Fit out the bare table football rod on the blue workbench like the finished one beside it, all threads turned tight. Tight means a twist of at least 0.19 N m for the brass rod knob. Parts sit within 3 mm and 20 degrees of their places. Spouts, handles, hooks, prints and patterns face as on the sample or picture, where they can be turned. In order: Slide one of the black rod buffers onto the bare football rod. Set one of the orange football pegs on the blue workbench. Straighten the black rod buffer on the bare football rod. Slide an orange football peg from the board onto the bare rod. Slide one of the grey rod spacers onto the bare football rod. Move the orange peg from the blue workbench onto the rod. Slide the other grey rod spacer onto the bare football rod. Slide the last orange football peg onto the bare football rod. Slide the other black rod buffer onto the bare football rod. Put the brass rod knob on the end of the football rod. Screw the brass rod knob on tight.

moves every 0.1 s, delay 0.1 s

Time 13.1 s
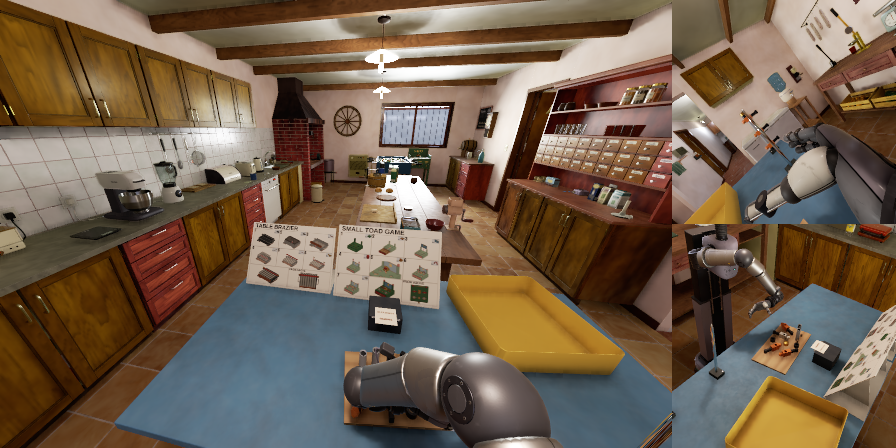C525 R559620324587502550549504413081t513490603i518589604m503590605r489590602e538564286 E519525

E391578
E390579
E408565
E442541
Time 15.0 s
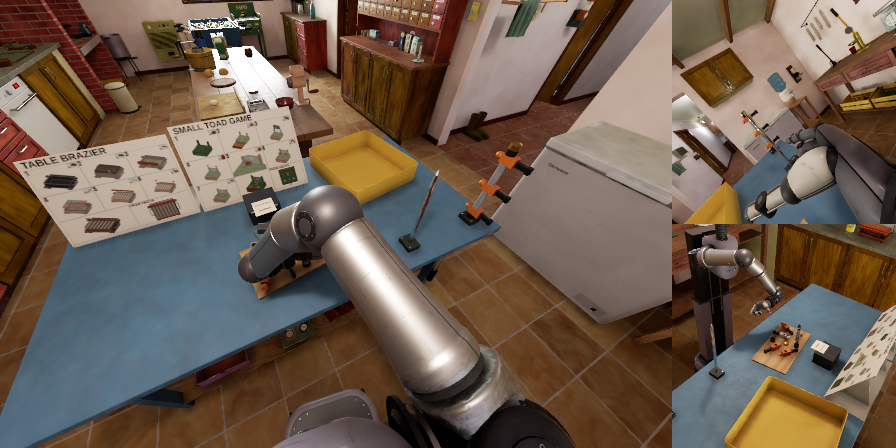C549 R496611344545502589589504455060t513489603i513589604m505536566r491534557e499555300 E485549

hold
R499500501500499501500m500501498
R497502504500497502500
R494504509500494505500
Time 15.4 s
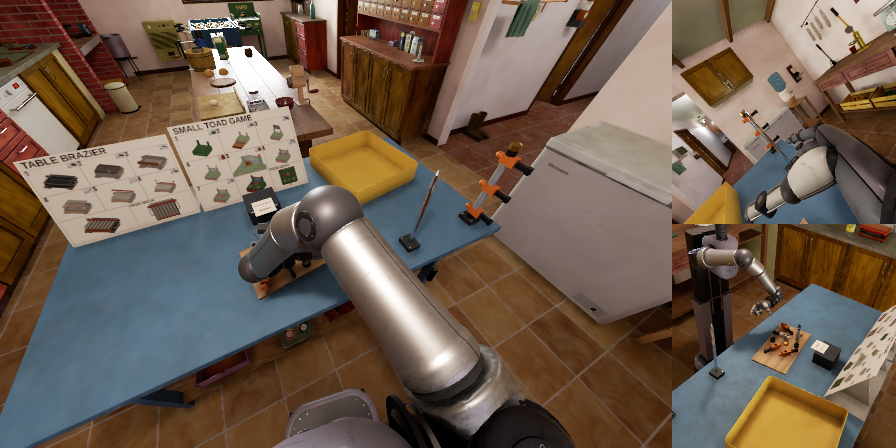C549 R496611344544502590590504456061t513489603i513589604m505537562r491534555e499555300 E485549

R490507515500490508500e505501504
R485509522500486510500e507503506
R480511528500482513500e510502507
R473511534500477515500e510502507
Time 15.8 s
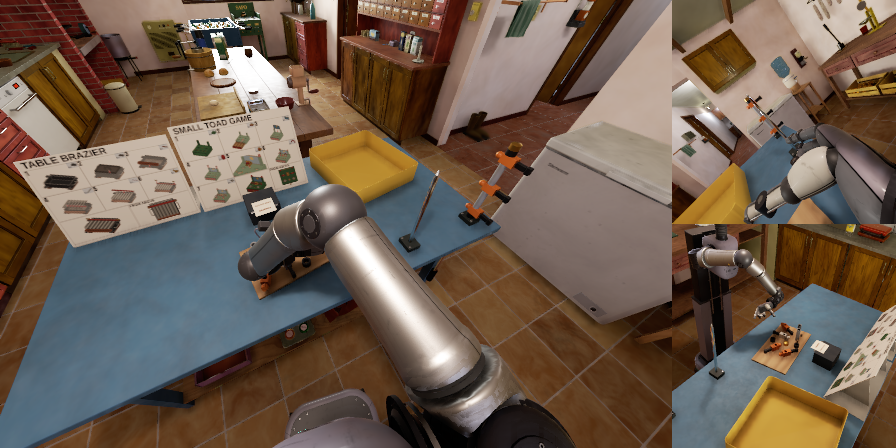C549 R491614351531507595594514469061t513489603i513589604m505537562r491534555e500556302 E485549

R465510538501473517500e512502508
R457507540501469519500e514502509
R449504541501465519500e516503510
R441499540501461518500e517503510
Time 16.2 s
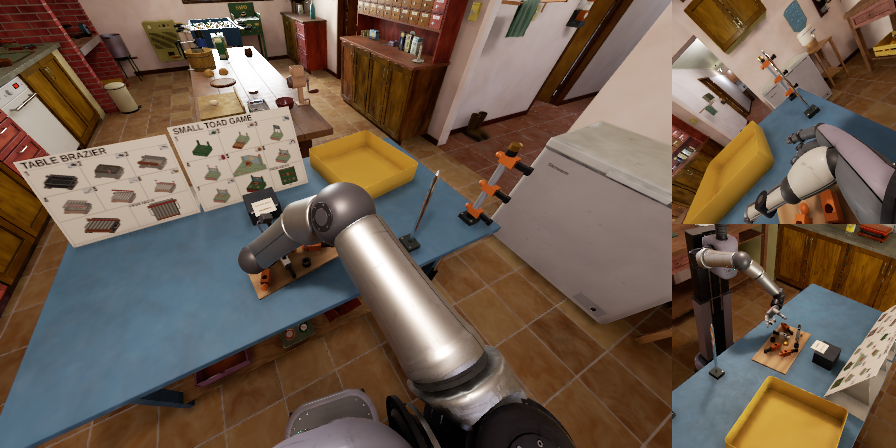C549 R477617364497509600594533500061t513489603i513589604m505537562r491534555e505557304 E485549

R434493536502457517500e518503510
R430486530503454515500e520504511
R428479523504452513500e522504511
R429474514506450509500e524505511
